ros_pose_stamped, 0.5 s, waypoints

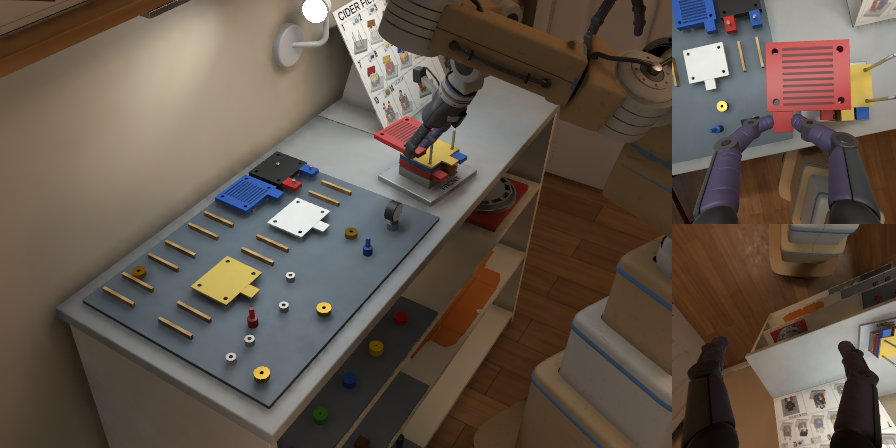R 387 -135 267, 0 0 -100, 0 100 0, 126, tips 0 -74 146, 0 74 147. L 397 324 151, 41 11 -90, 26 -96 0, 16, tips 0 16 145, 0 -17 146. Base. Camera -496 1041 871, 67 -41 -62, -52 -86 0
right_pose: {position: {x: 0.3872, y: -0.1354, z: 0.2667}, orientation: {x: 0.000, y: -1.000, z: 0.000, w: 0.002}}
right_gripper: {position: 0.1261}
right_thumb: {thumb_x: 0.0000, thumb_y: -0.0744, thumb_z: 0.1461}
right_index: {index_x: 0.0000, index_y: 0.0737, index_z: 0.1467}
left_pose: {position: {x: 0.3973, y: 0.3235, z: 0.1514}, orientation: {x: -0.967, y: -0.129, z: -0.217, w: 0.029}}
left_gripper: {position: 0.0165}
left_thumb: {thumb_x: 0.0000, thumb_y: 0.0156, thumb_z: 0.1451}
left_index: {index_x: 0.0000, index_y: -0.0175, index_z: 0.1460}
base: {forward: 0.0000, left: 0.0000, turn_left: 0.000}

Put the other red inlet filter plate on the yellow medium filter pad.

right_pose: {position: {x: 0.3863, y: -0.1330, z: 0.2674}, orientation: {x: 0.000, y: -1.000, z: 0.000, w: 0.001}}
left_pose: {position: {x: 0.3965, y: 0.3256, z: 0.1512}, orientation: {x: -0.967, y: -0.129, z: -0.217, w: 0.029}}
left_gripper: {position: 0.0017}
left_thumb: {thumb_x: 0.0000, thumb_y: -0.0198, thumb_z: 0.1225}
left_index: {index_x: 0.0000, index_y: 0.0335, index_z: 0.1070}
base: {forward: 0.0069, left: -0.0321, turn_left: 0.000}
